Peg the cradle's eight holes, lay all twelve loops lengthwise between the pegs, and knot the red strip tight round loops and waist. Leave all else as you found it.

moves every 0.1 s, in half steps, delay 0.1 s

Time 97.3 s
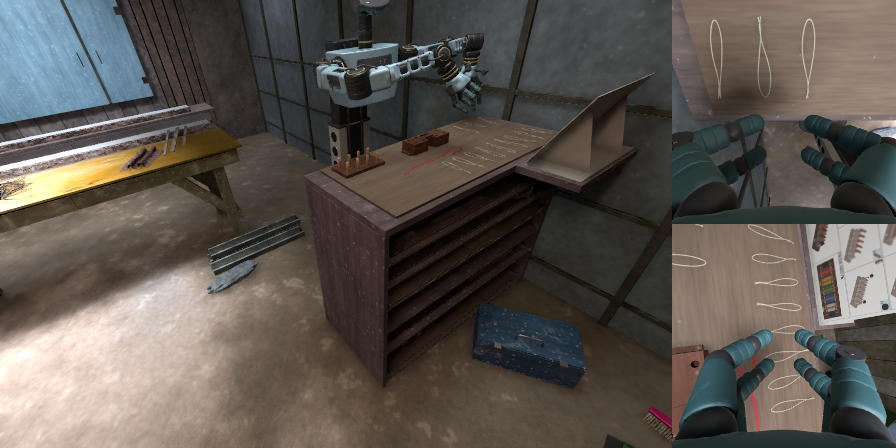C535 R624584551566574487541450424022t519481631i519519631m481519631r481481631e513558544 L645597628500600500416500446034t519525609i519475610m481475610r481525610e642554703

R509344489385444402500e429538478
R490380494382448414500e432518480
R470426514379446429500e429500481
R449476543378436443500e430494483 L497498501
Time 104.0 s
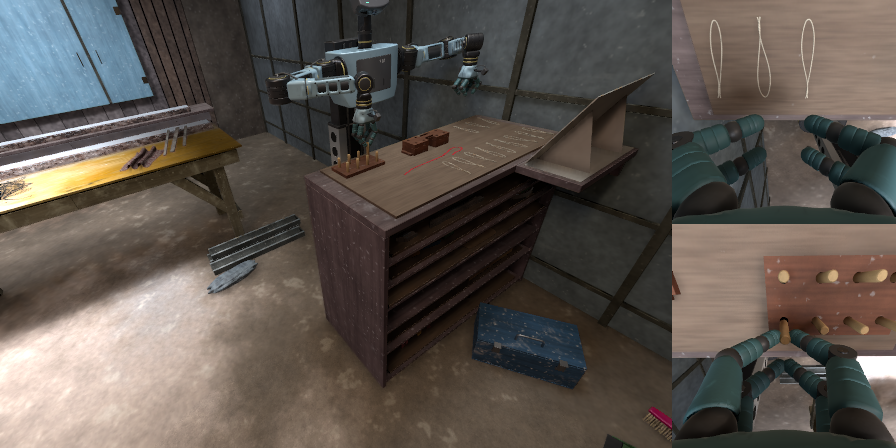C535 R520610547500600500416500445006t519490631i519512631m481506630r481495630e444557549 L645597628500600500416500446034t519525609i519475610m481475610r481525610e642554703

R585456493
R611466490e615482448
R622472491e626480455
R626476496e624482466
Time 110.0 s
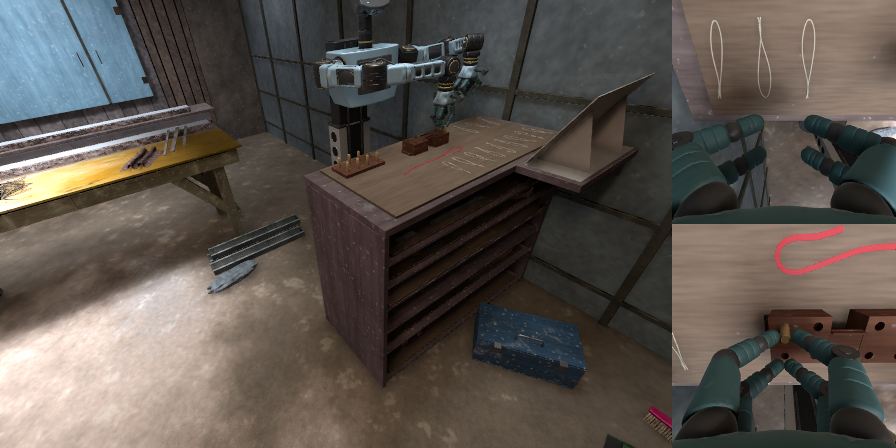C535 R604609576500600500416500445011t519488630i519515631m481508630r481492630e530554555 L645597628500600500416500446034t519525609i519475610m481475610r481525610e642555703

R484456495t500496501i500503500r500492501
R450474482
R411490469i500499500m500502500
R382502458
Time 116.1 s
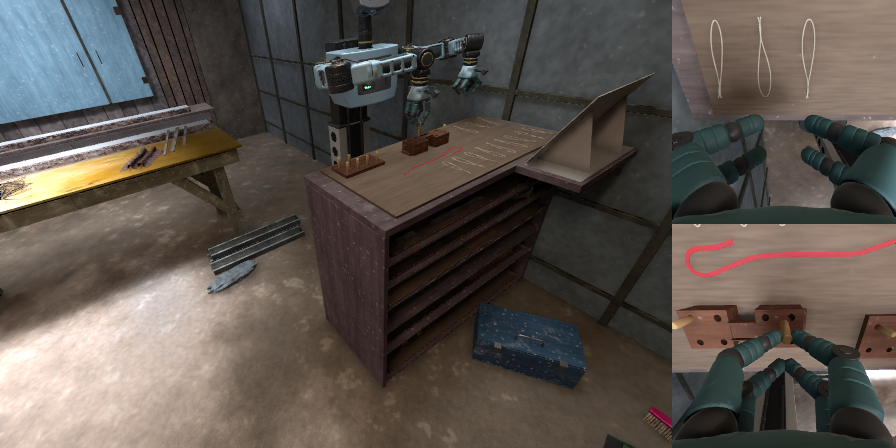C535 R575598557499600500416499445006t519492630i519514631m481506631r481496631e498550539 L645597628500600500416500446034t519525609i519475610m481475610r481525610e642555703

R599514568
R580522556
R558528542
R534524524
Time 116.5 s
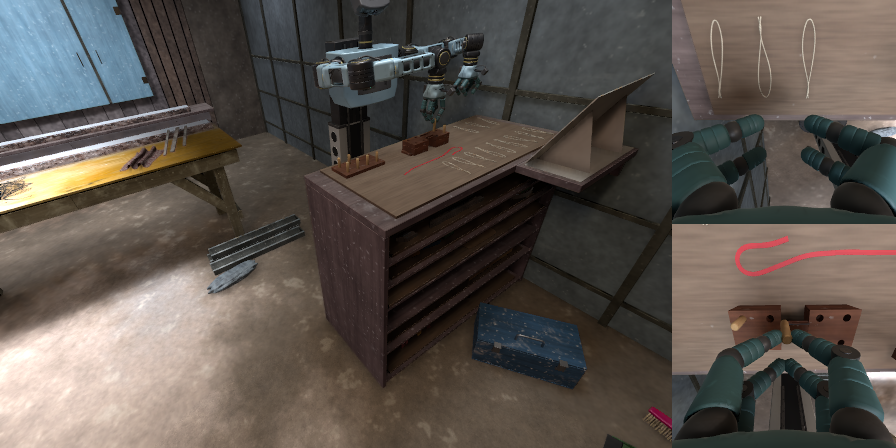C535 R592601568499600500416499445006t519492630i519514631m481506631r481496631e517550546 L645597628500600500416500446034t519525609i519475610m481475610r481525610e642555703

hold
hold
hold
hold
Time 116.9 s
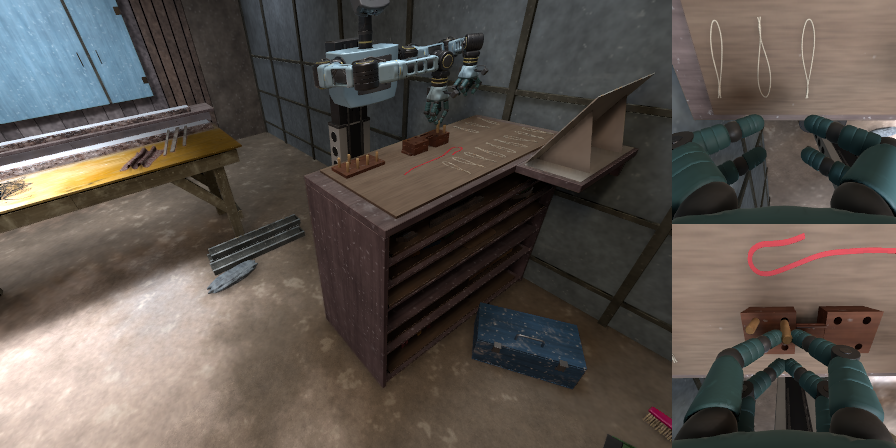C535 R595603570500600500416500445006t519492630i519514631m481506631r481496631e522551549 L645597628500600500416500446034t519525609i519475610m481475610r481525610e642555703

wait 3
R496498500
Rt500509496i500483492
hold
hold
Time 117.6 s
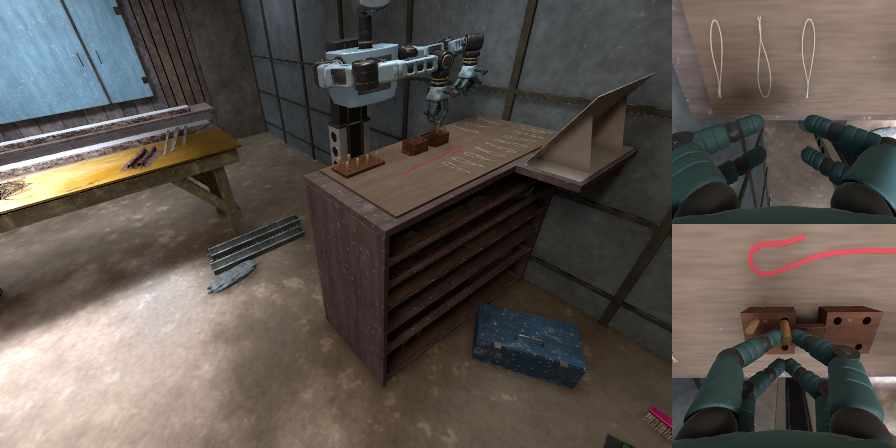C535 R595603570500600500416500445006t519492630i519514631m481506631r481496631e521552549 L645597628500600500416500446034t519525609i519475610m481475610r481525610e642555703

R497504501
R496510502
R494514501
R494514501
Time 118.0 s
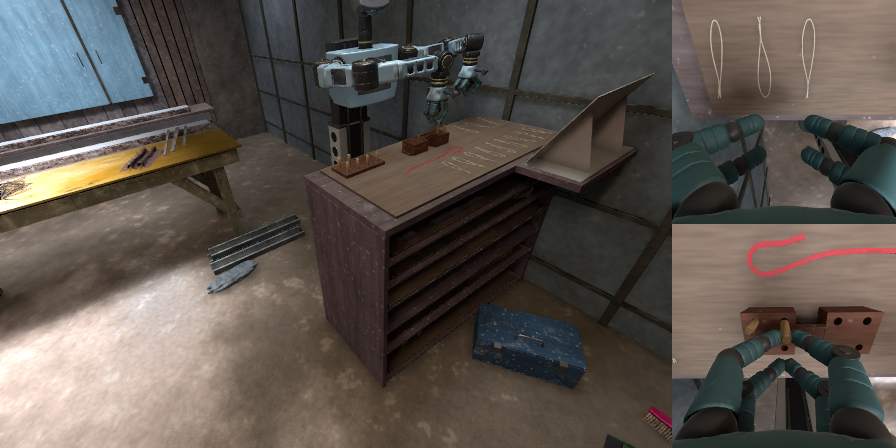C535 R595604570500600500416500445006t519491630i519513630m481506631r481496631e521552549 L645597628500600500416500446034t519525609i519475610m481475610r481525610e642555703

R494514501
R496514502
hold
hold
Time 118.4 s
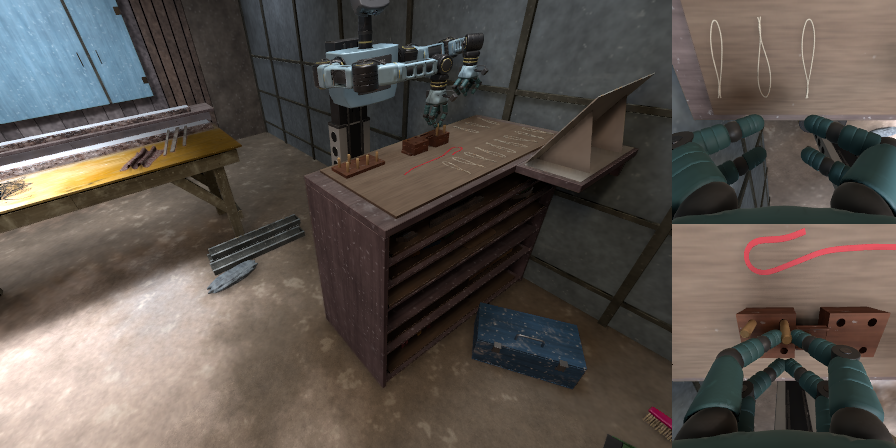C535 R595607570500600500416500445006t519491630i519513630m481506631r481496631e521553548 L645597628500600500416500446034t519525609i519475610m481475610r481525610e642555703

hold
R498504499t500512495i500479491m500481490r500520489
R498506499t500521489i500468480m500470479r500531477
R497512501t500526483i500461471m500463469r500538467
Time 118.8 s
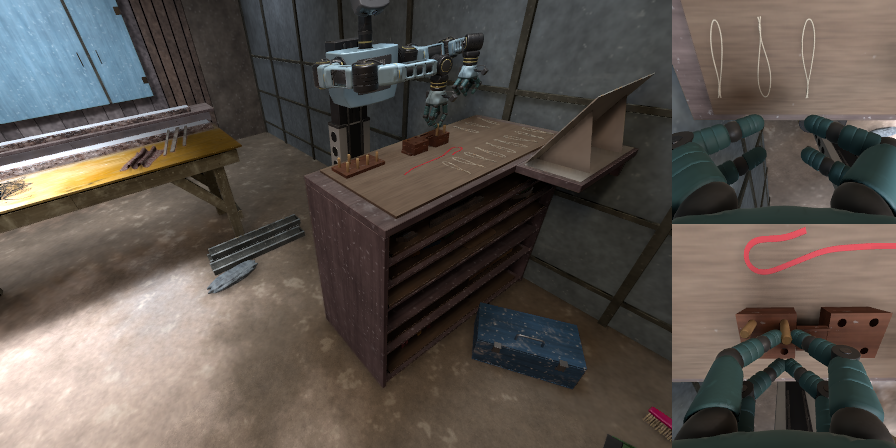C535 R595607571500600500416500445006t519491630i519513630m481506631r481496631e521553548 L645597628500600500416500446034t519525609i519475610m481475610r481525610e642555703

R497518501t500526483i500460471
R497524501m500463469
R497528501t500525485
R497524501
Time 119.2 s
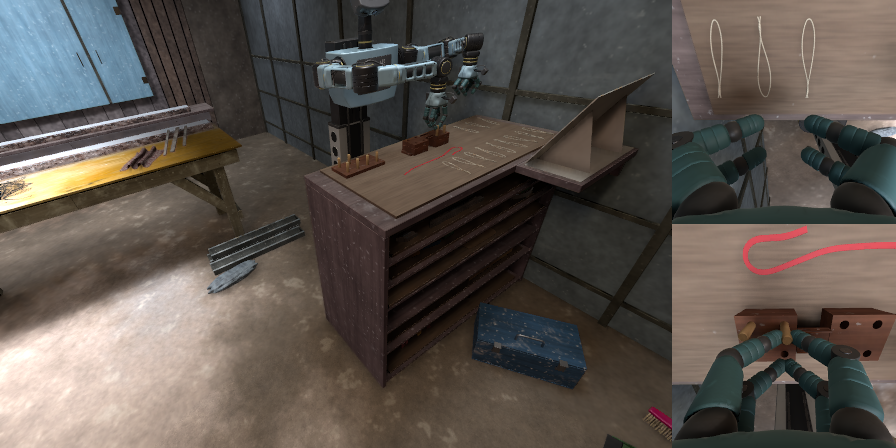C535 R595609570500600500416500445004t519493630i519513630m481506630r481497630e521554548 L645597628500600500416500446034t519525609i519475610m481475610r481525610e642555703

hold
hold
R496504500t500519489i500468480m500470479r500530478
R496498500t500507497i500488495m500489494r500511494
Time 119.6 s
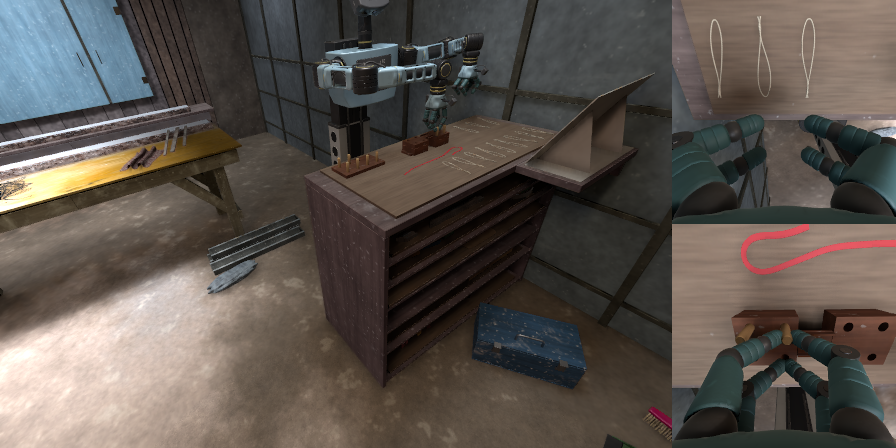C535 R595611571501600499416500445004t519493630i519513630m481506630r481497630e521555548 L645597628500600500416500446034t519525609i519475610m481475610r481525610e642555703

R496492500t500499500i500501500m500501500r500499500
R497484501t500497500i500503500m500503500r500497500
R497470501t500496500i500505500m500505500r500495500
R497456501t500491500i500509500m500510500r500488500
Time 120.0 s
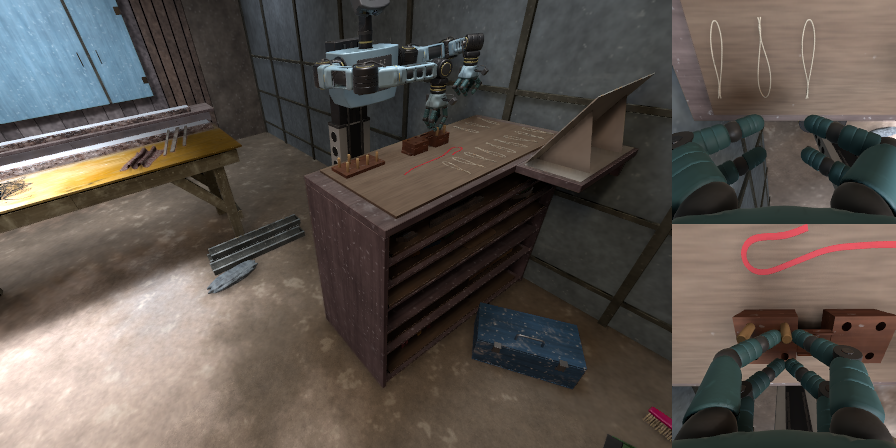C535 R595609570500600500416500445010t519489630i519516631m481509631r481494631e521555548 L645597628500600500416500446034t519525609i519475610m481475610r481525610e642555703

R494452498t500492501r500488500
R484456495t500495501i500502500
R448474481i500497500
R411490469m500502500
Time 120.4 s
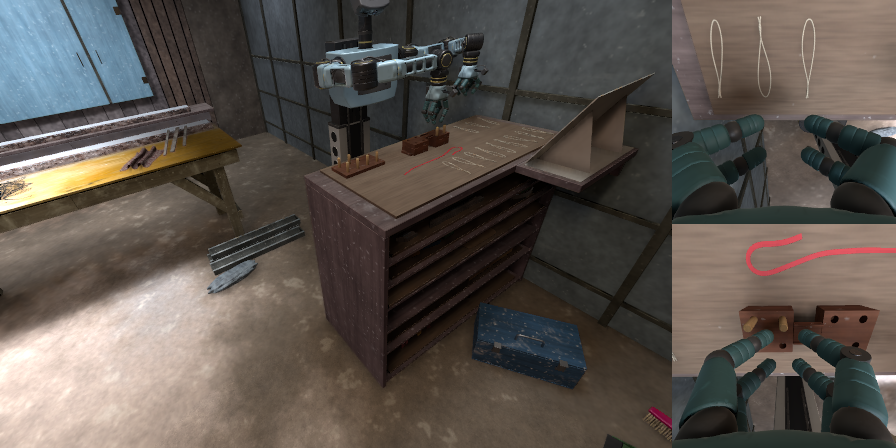C535 R594602570500600500416500445025t519481631i519522631m481517631r481482631e520551548 L645597628500600500416500446034t519525609i519475610m481475610r481525610e642555703

R381502456
R370506454
R369506456
R371506457
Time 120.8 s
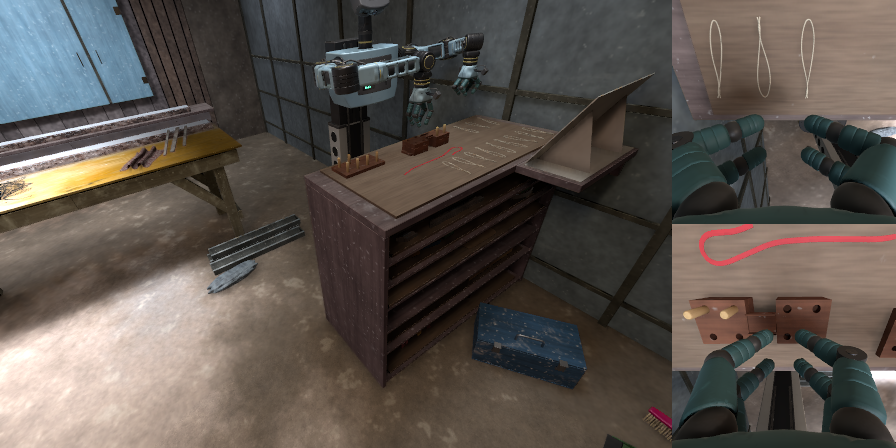C535 R574602563501600500416501445022t519481631i519519631m481519631r481481631e504551540 L645597628500600500416500446034t519525609i519475610m481475610r481525610e642555703

R371508457e373500487
R370508454
R370508454
R370506454
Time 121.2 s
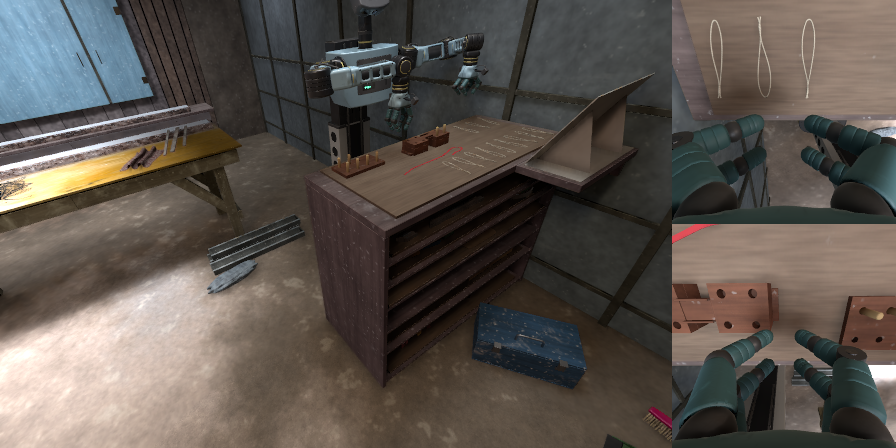C535 R552603555501600500416501445022t519481631i519519631m481519631r481481631e480552537 L645597628500600500416500446034t519525609i519475610m481475610r481525610e642555704

R371508457
R371508457
R371508457
R372508455
